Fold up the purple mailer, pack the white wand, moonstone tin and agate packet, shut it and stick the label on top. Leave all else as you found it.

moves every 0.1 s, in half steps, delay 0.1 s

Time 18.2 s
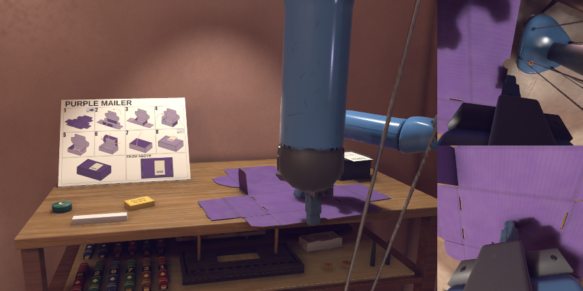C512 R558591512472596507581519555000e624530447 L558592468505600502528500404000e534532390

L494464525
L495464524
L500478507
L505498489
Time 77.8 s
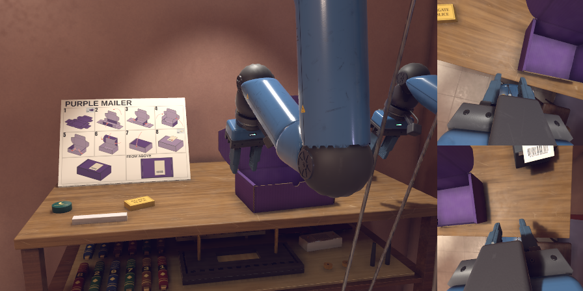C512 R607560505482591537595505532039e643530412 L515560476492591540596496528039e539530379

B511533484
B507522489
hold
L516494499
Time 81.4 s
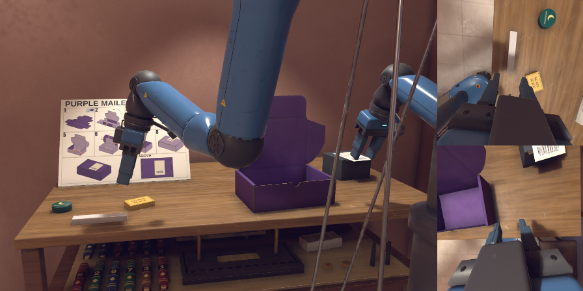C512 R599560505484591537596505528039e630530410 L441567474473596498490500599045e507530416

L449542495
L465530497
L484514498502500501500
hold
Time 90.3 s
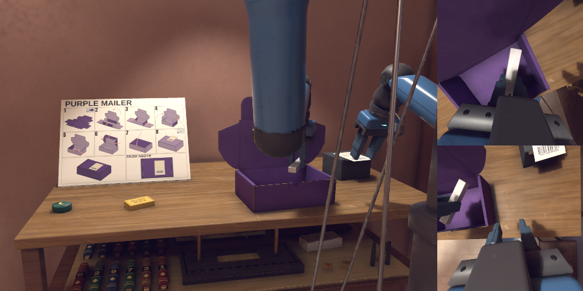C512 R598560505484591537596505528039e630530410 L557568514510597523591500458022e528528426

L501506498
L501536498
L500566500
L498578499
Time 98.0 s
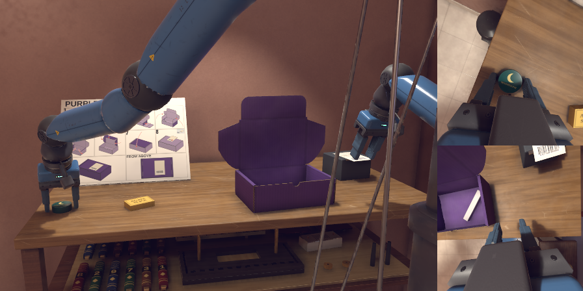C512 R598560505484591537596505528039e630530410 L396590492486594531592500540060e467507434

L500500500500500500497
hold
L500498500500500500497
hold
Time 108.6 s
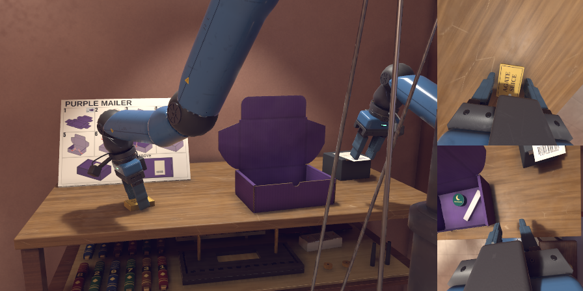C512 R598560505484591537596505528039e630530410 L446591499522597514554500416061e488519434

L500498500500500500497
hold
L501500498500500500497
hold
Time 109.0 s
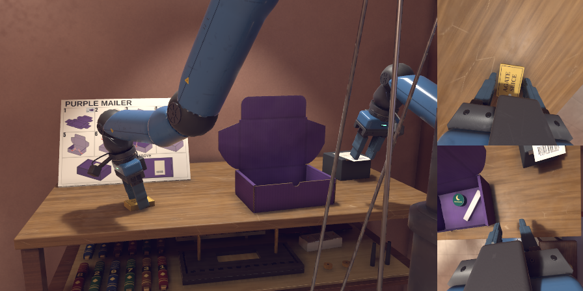C512 R598560505484591537596505528039e630530410 L446591499522597514554500416055e488519434

L500500500500500500497
hold
L500498500500500500497
hold
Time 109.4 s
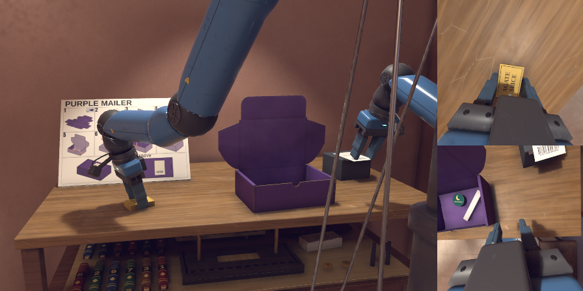C512 R598560505484591537596505528039e630530410 L446591499522597514554500416049e488519434

L500500500500500500497
hold
L500500500500500500497
hold
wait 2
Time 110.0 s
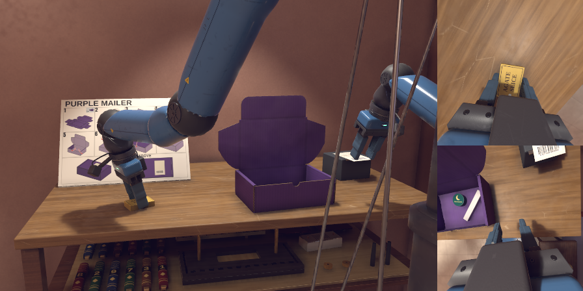C512 R598560505484591537596505528039e630530410 L446591499522597514554500416047e488519434

hold
R499500504495506506500 L500482500
R499502512492512514500 L500458500
R497502518489518519500 L500430500
R497502520486522522500 L506408499500498500500
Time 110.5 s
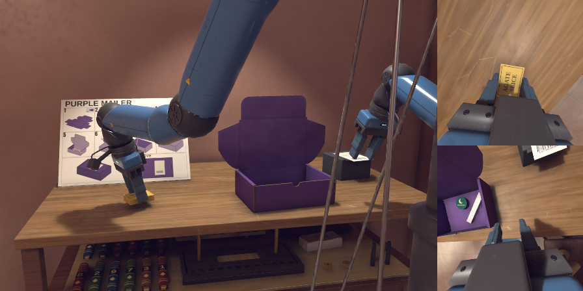C512 R598560506480592535597513521039e629531412 L446584499522597514554500416047e488520433

R497502520485522524500 L526406502500490500500
R496502519484522525500 L552420503500480500500
R495498521484522525500 L572448503500470500500
R496496519482522524500 L586474504500466500500
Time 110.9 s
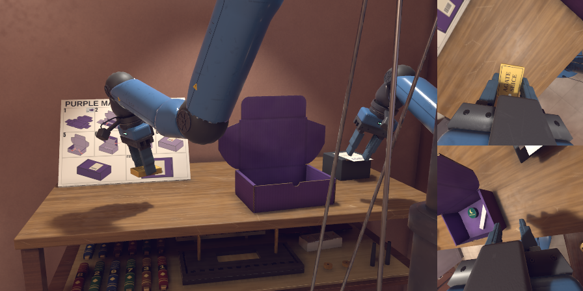C512 R597560511468591528595532502039e626532418 L454566499519597517563501423047e493522431

R495496521482522524500 L591490505498464499500
R492494521482522524500 L591498505500462497500
R490492520481522523500 L591500505501462498500
R489490519479522522503 L589500503500464500500
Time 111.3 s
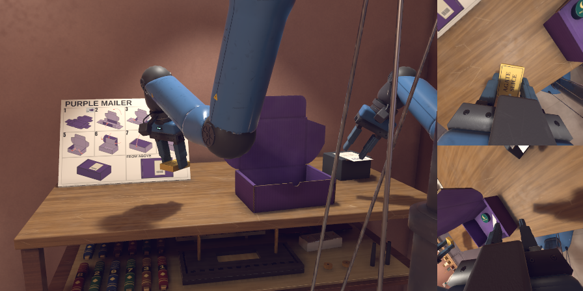C512 R596559516456587522586548480039e625532426 L474564500514597521583500444047e505528424

R489488519479520522500 L589500503500464500500
R489486519479520522500 L589502503501462498500
R489484519479520522500 L589500503501462498500
R487482521479520522500 L588500502501464498500
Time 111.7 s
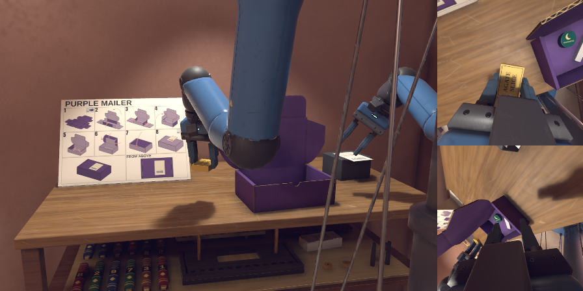C512 R593557520445582516572556459042e625532433 L494564501507597524595501469047e514531416

R486480519477520521500 L588500502501464498500
R484478518475518521500 L589500503500462500500
R484476518475518521500 L588500502498462499500
R486476519476518519500 L588500502501464498500
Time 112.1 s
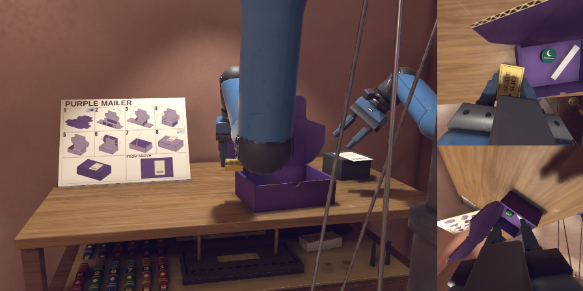C512 R590552524434574510555557439042e625531441 L513564502499597526600501497047e519532411

R484474518476516519500 L588500502501464498500
R483470517475516521500 L583502501501464498500
R484468515473516520500 L556514501501476498500
R483468517473514520500 L524522501498490499500
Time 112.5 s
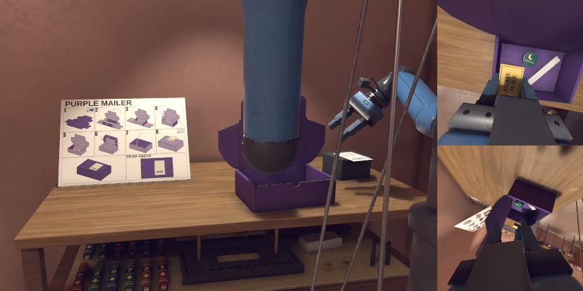C512 R586546528424565506537550422042e626530448 L532565502493596525597501524047e523532412

R481466516473514520500 L507516500
R479464515471514519500 L500506500501500498500
R479462515470512520500 L498500499
R479460515470510520500
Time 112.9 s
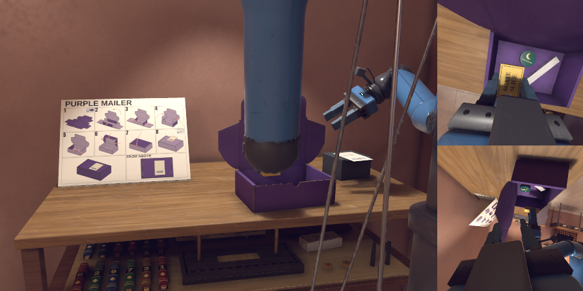C512 R582539532417555502524538411042e626529454 L533568502493597525597501526047e523531412

R482458514471510519500
R481458513471510519500
R481456513469508519500
R479456512470508518500
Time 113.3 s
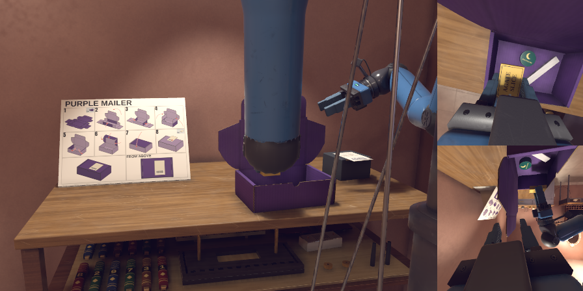C512 R577529535409541497511516402042e627527459 L533568502493597525597500526047e523532412

R483464510477506515500
R488474506485504511500
R495486504491502506500
hold
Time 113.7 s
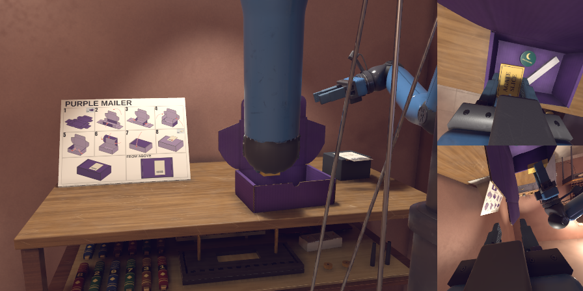C512 R574522537405531494506501400042e626525463 L533568502493597525597500526047e523532412

hold
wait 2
R498500499
R497500500
hold
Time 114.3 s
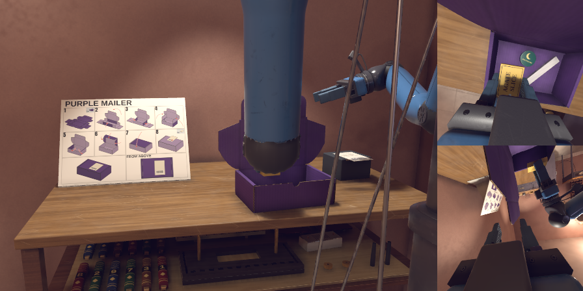C512 R574522537405530494506500400042e626525464 L533568502493597525597500526047e523532412

hold
hold
L498534503
L497570508
L496582505
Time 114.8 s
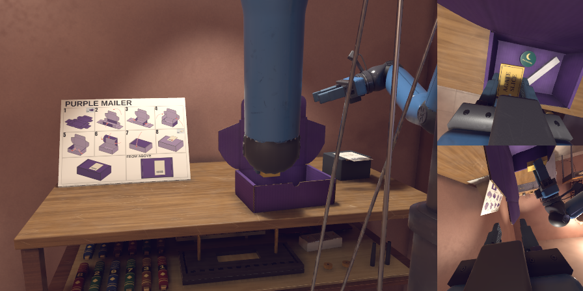C512 R574522537405530494506500400042e626525464 L533571503493597525597500526047e523532411

L499578502
L500562500
L500544500500502500515
L500522500
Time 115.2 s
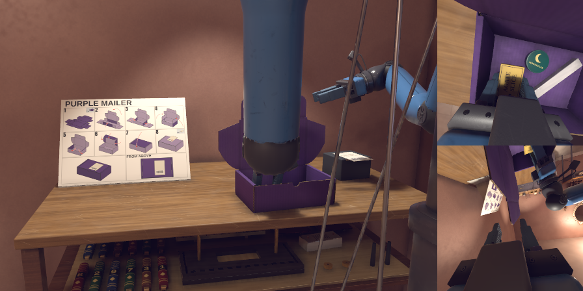C512 R574522537405530494506500400042e626525464 L533588503493597525597501526047e523532410

hold
hold
hold
hold
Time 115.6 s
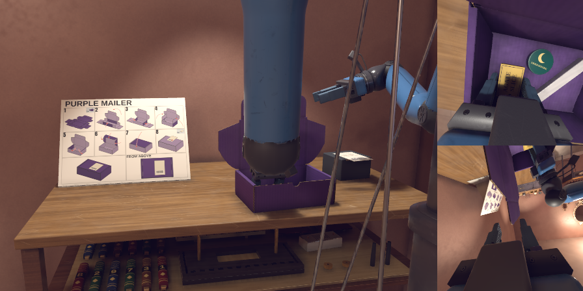C512 R574522537405530494506500400042e626525464 L533590503493597525597501525061e523532410

hold
hold
hold
R482504494500494500500 L498510499
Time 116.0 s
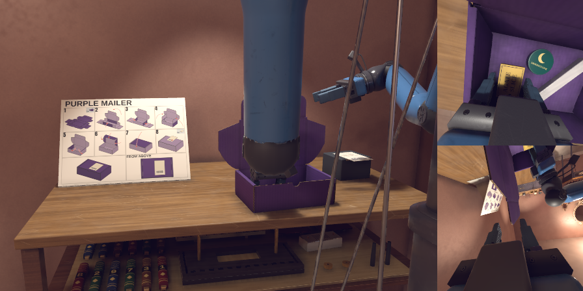C512 R574522537405530494506500400042e626525464 L533590503493597525597501525062e523532410

R463510493500486500495 L500518500
R458514494500482500500 L498516499
R458516496498482499492
R458516496498482499500
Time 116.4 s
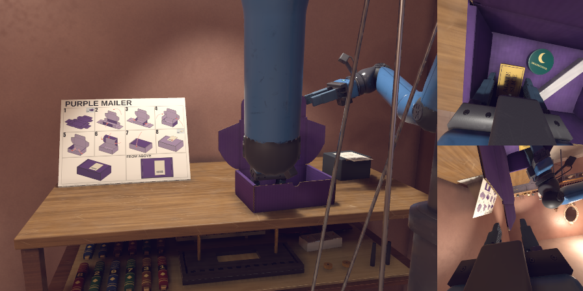C512 R567524535406530484517500401042e624524466 L533591503493596526597500525062e523532410

R461514496500484500500
R477508498
R493504500500498500500
hold
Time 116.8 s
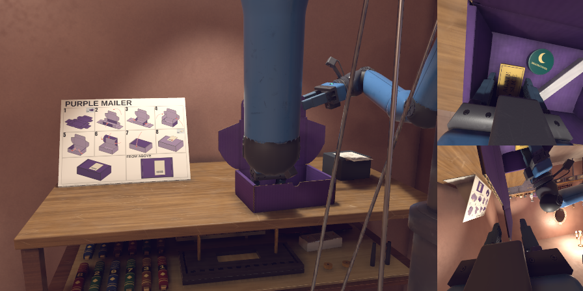C512 R560527534408530476525500403042e621522470 L533591503493597525597500525062e523532410

R500500503500500500480
hold
hold
hold
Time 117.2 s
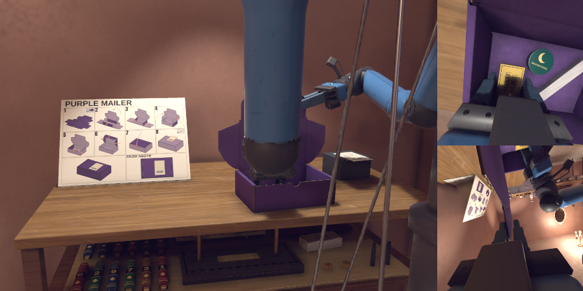C512 R560527534408530476525500403017e621522470 L533591503493597525597500525062e523532410

R500500503498500499483
hold
R498502503500500500500
hold
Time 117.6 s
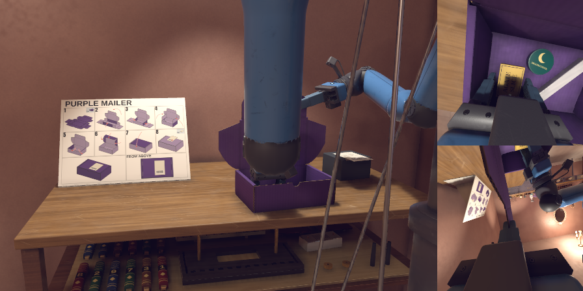C512 R560527534408531476526500403002e621522470 L533591503493596525597500525062e523532410

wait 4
R499502502502500501500
R498504499515500503500
R499504494529502504500
R500506493535502503500
R500506493538502503500
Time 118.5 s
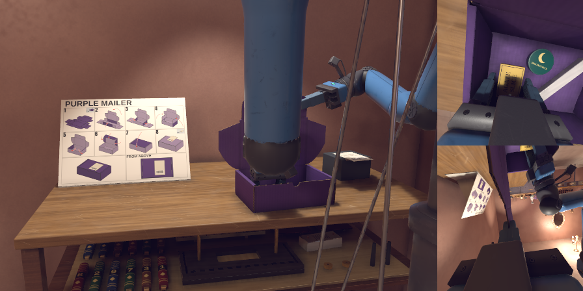C512 R561527533407531479525511404002e622523468 L533591503493597525597500525062e523532410

R500506493539504501500
R499506494539504501500
R500506497540504500500
R501506496542506501500
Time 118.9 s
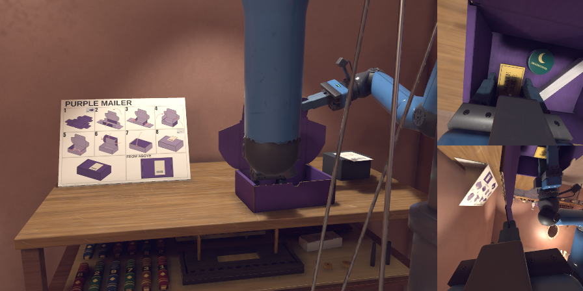C512 R561527531405530487524537410002e622526460 L533591503493596525597500525062e523532410

R499506494542508501500
R499506494542508501500 L498516499
R500506493540508502500
R502506494539508501500
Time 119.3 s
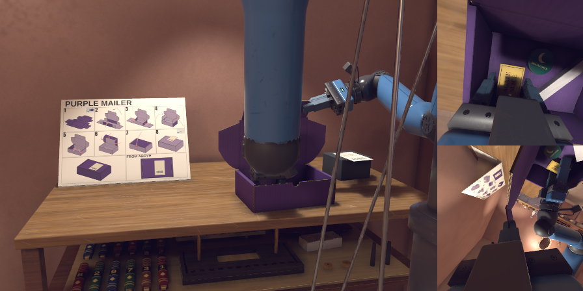C512 R562529528404528498520562424002e623529452 L533591503494597525597500525062e523532410

R501506496540510502500
R500506497540512502500
R501508498539512504500
R501508498541512505500
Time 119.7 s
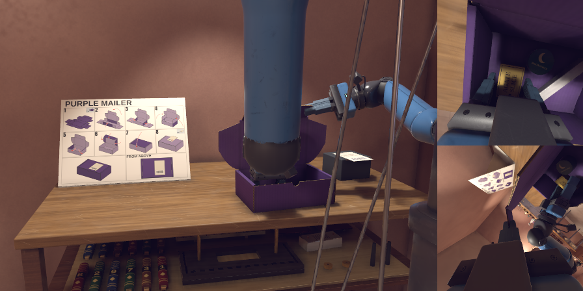C512 R563530526403524508515581443002e624531443 L533591503494597525597499525062e522532410

R501508498540512507500
R501508498538512506500
R500508500540512507500 L497518500
R499508502538514508500
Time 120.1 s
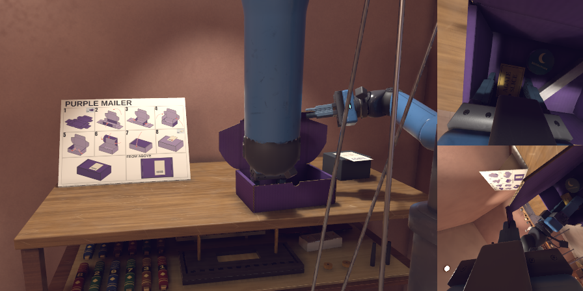C512 R563532524403515517509594467002e624532435 L533591503494597525597499524062e523532410

R499508502538514508500
R497508500537514510500
R497508500537512510500
R496508502538512513500
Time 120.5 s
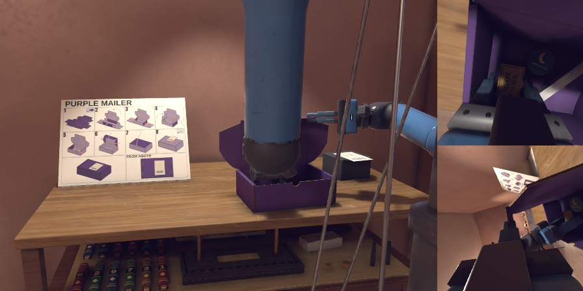C512 R564535522403504524502600493002e625532429 L533591503494597525597499524062e522532410

R496508505538512513500
R495506504535512513532
R495502504522510511500
R494496505508508506500
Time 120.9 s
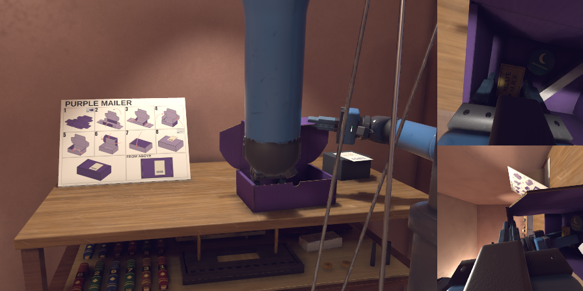C512 R564537522404490527495598520002e625532427 L533591503494597525597499524062e522532410

R494494505
hold
hold
R494504501
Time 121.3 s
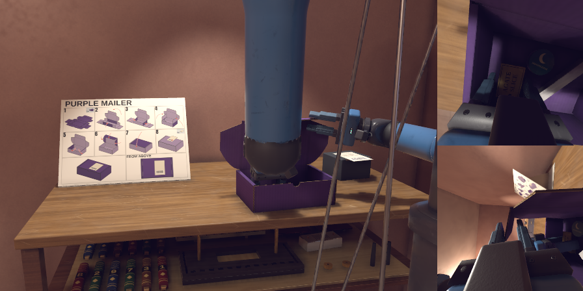C512 R565537522405487530494597524035e625532427 L533591503493597525597500525062e523532410

R510506497497500500500
R529506494494500498500 L497512500
R549506491496498495500 L497486500
R557506490499496492503 L497454500
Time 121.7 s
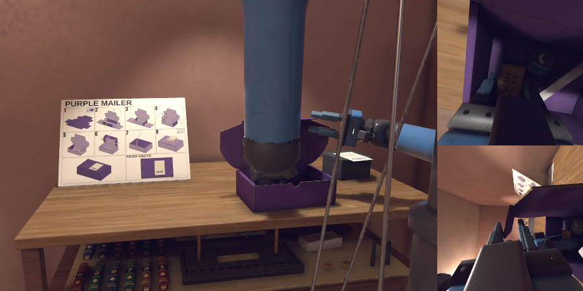C512 R567537521405487530494597522035e625532425 L533591503493597525597500525062e523532410

R548504498508492486500 L499418502
R534504508520486480500 L498402499
R528504513524486478500 L491406499503510500500
R524504515524486478500 L480418497508520499500
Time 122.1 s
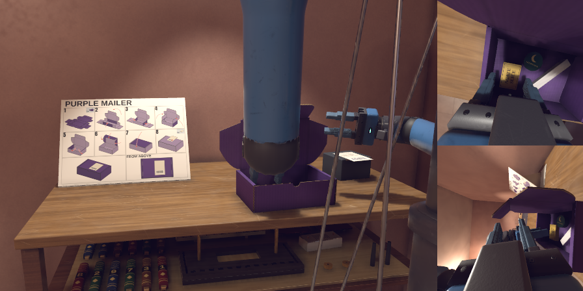C512 R577538521403496524503596528038e625532428 L533575503493597525597500525062e523532411

R523504517525486476500 L472442494511528498500
R521504515525486476500 L469466492512534497500
R524504515523486475503 L466480492512534497500
R524506515523486475500 L466482492512534497500
